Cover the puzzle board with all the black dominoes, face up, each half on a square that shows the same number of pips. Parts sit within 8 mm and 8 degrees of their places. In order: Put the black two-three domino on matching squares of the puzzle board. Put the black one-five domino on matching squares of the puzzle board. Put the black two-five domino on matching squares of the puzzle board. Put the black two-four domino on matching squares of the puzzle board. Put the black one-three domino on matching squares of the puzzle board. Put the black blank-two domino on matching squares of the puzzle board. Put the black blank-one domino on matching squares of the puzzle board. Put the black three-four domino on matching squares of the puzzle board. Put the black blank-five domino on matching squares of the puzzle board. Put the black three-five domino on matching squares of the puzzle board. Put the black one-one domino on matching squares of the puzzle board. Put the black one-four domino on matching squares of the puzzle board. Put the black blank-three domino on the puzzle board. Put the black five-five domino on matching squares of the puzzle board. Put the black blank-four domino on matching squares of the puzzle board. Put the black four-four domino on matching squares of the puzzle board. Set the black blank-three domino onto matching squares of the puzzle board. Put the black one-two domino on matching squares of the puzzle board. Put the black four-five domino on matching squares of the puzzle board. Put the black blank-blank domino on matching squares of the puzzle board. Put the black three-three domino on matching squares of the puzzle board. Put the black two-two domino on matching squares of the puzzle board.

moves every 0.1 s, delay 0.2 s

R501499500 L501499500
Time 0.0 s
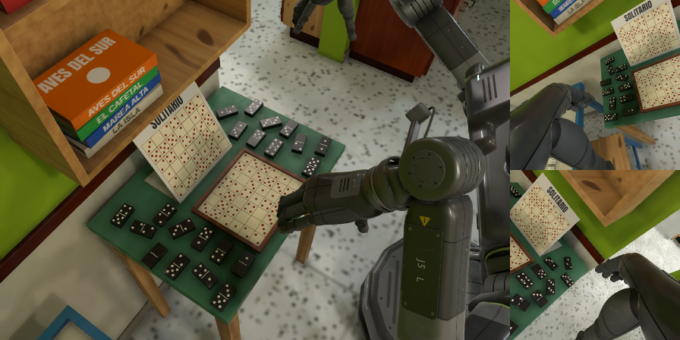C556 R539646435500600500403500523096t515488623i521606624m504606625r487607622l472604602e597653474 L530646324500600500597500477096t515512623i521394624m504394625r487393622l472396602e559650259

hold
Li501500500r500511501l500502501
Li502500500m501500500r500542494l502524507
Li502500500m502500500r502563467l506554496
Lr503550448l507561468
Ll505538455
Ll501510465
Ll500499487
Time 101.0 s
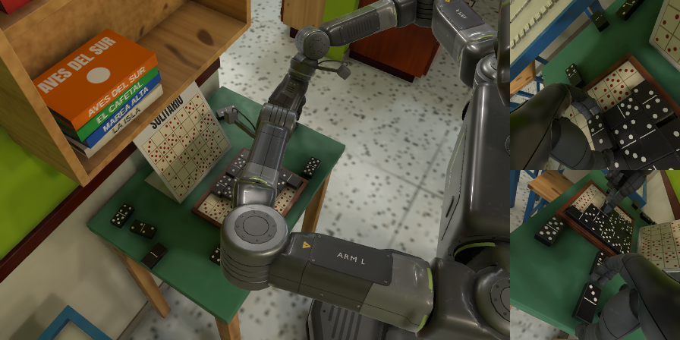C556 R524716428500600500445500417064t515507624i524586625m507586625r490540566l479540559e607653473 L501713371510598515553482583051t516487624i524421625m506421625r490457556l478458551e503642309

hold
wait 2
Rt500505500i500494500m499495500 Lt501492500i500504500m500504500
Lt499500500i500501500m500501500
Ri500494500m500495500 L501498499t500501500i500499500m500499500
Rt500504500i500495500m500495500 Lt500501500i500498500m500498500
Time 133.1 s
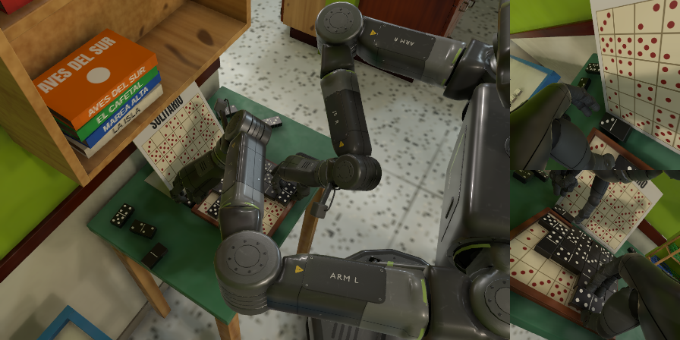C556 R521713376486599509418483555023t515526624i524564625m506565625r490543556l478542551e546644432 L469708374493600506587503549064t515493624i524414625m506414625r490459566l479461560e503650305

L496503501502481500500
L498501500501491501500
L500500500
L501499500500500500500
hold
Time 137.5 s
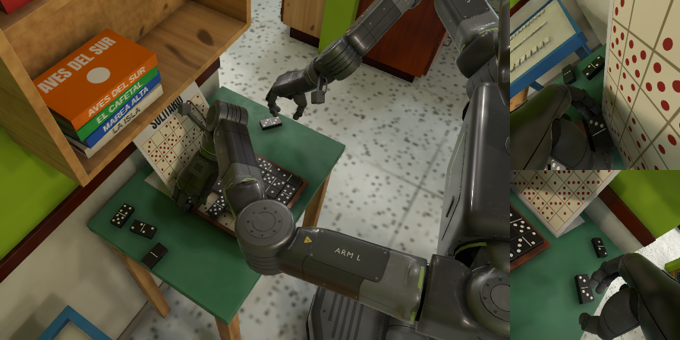C556 R522705430500600500406500533036t515521624i524572626m507572625r490540566l479539560e602632472 L466717376492599506556500583054t515489624i524421625m506420625r490459566l479461560e509657320

L503486498t501485498i500509499m500508498r500500497l501499497
L507479495502500499500r500500497
L514478490505499497500l500500498
L519482486507498496500r500500497l500500498e488491474
L521487485508498495500e489489474
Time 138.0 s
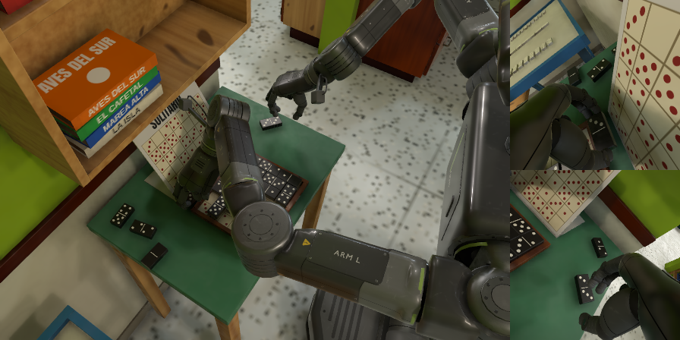C556 R522705430500600500406500533036t515521624i524572626m507572625r490540566l479539560e602632472 L468712375492599508556498583051t515486624i524420625m507420625r490460561l479460555e508656318

L516492489506498495500r500499497l500499498e492491481
L508496494e497495491
R501499499
Lr499499498l500499498
hold
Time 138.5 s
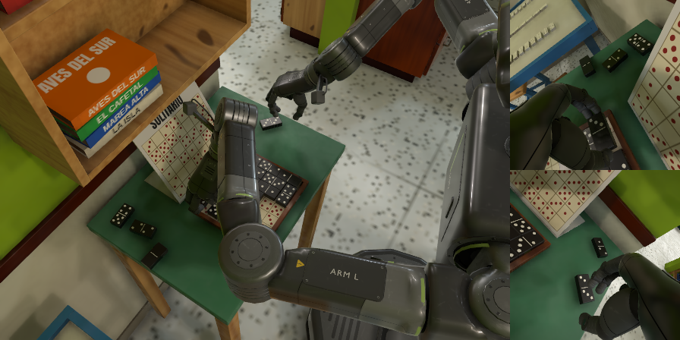C556 R522705430500600500406500533036t515521624i524572626m507572625r490540566l479539560e602632472 L475707371498599517553487584051t515486624i524420625m507420625r490459558l479460553e503652307

hold
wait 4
L500505498
L500511498
L500514498501500500500
L501511498
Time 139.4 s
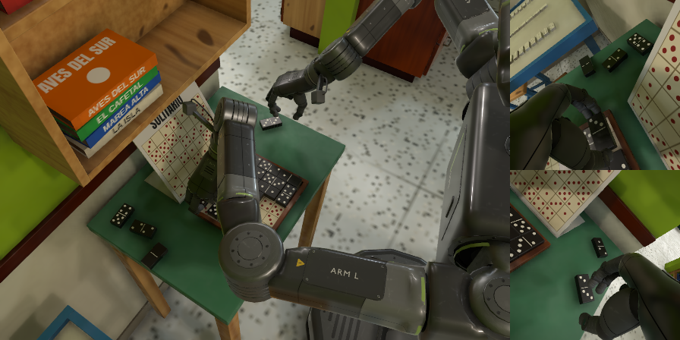C556 R522704430500600500406500533036t515521624i524572626m507572625r490540566l479539560e602632472 L475708371498599517553487584051t515486624i524420625m507420625r490458556l478459551e503652307

L502505498
L503501497
L503499497
L503499497
L502500498
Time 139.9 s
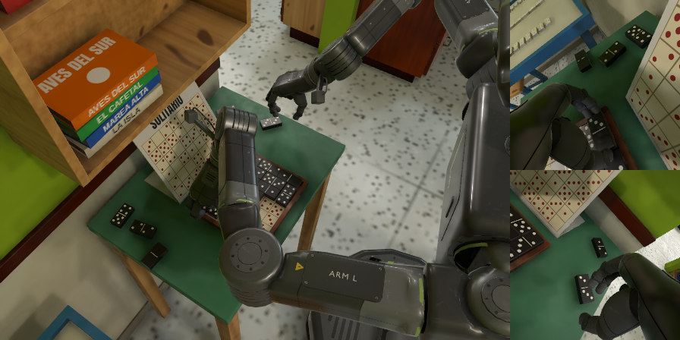C556 R522705430500600500406500533036t515521624i524572626m507572625r490540566l479539560e602632472 L475713370498598517553486583051t515486624i524420625m507420625r490458556l478459551e503655306

L502501499
L501501500
L501500501
hold
hold
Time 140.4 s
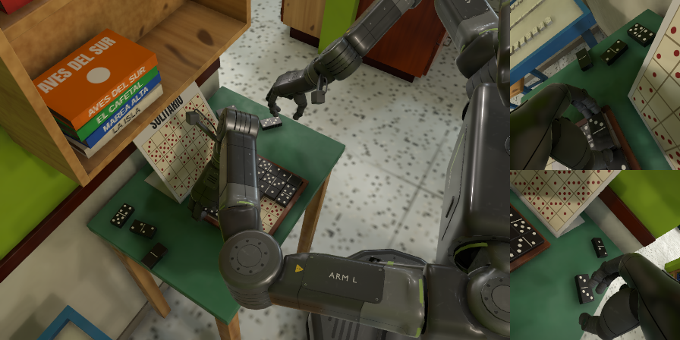C556 R522704430500600500406500533036t515521624i524572626m507572625r490540566l479539560e602632472 L476713370498598517553486584051t515486624i524420625m507420625r490458556l478459551e503655306

hold
R494500501500504500500 L500499499500499500500t500492500i499504500m500504500r500499500
R485501504500509500500 Lt500499500i500499500m500500501r500500499
R471503510500517500500e466497490 L500498499500499500500t500501500m500499500r500501500
R459505514500524500500e453497484 L500497498t500501500i500498500m500498500r500501500
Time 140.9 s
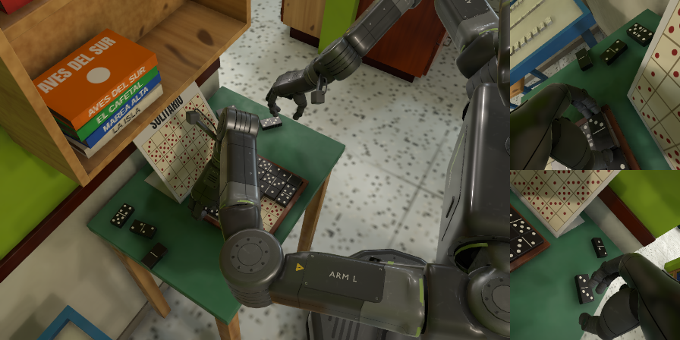C556 R521705430500600500406500535036t515521624i524572626m507572625r490540566l479539560e601632472 L476713370498599517553487584052t515487624i524420625m507420625r490458556l478459551e503655307

R447504518501531500500e444499478 L500493498t500502500i500498500m500498500
R442503520501534501500e441503472 L500489498t500502500i500497500m500497500r500499500
R445504518501533501500e445507469 L497487497500504500500t500504500i500496500m500496500r500501502l500500502
R451506516500530501500e451511468 L493488496499510499500r500501506l500501503
R465507512500522500500e463511473 L484490493497519499500r500501505l501502506
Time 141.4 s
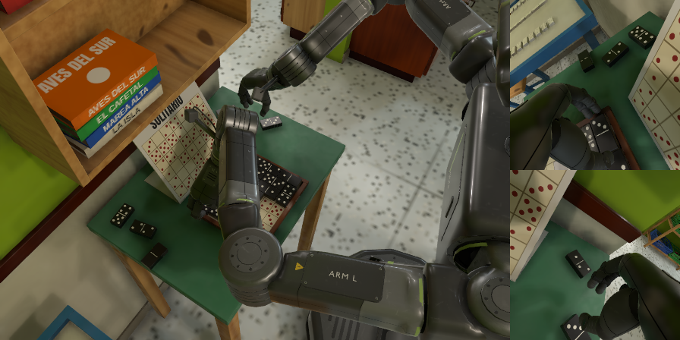C556 R499707438500600500430501571036t515521624i524572626m507572625r490540566l479539560e578631463 L476711370498599517552487584058t515490625i524417625m507417625r490459556l478459551e503654306

R478505508501514500500 L476493490497528500500l500501504
R491503504 L467496488497535502500r500499504l500500502e494488474
R497500500501502501500 L461497488497540502500l500500502e495489472
L456498490496541503500e497493474
L453499492497541504500r500500502e498497477
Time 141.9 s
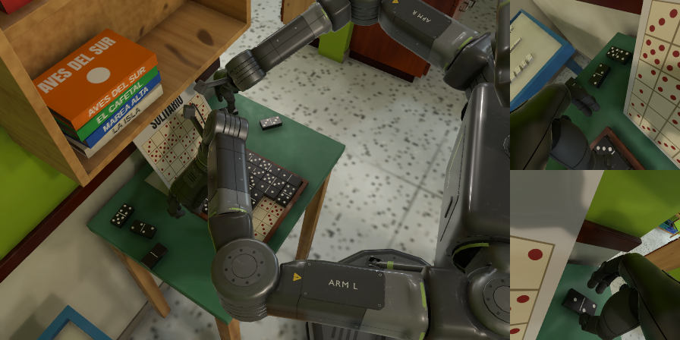C556 R482711443501600500458501591036t515521624i524572626m507572625r490540566l479539560e562636451 L466708366504599512580489559064t515493625i524414625m507414625r490460562l478460556e501649298

L450502495498541504500l501500501e499501483
L447503497499541504500r500501501l501500501e500505490
L449504498499538504500
L454506499499533504500
L466506501500524504500
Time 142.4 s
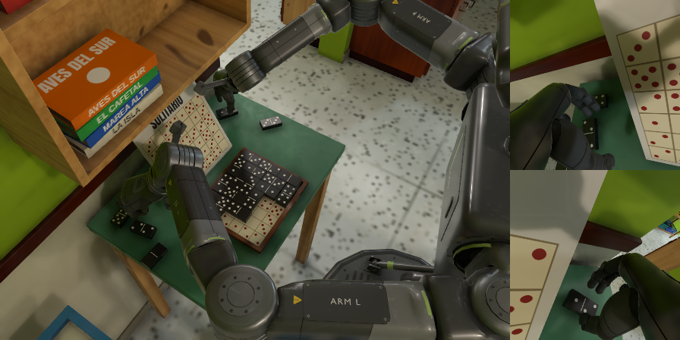C556 R482711443500600500458500591036t515521624i524572626m507572625r490540566l479539560e562636451 L442708363505600503600495492064t515493625i524414625m507414625r490459566l479460559e500647289

L478505501500515503500
L490502501500507502500
hold
Lm500497500
hold
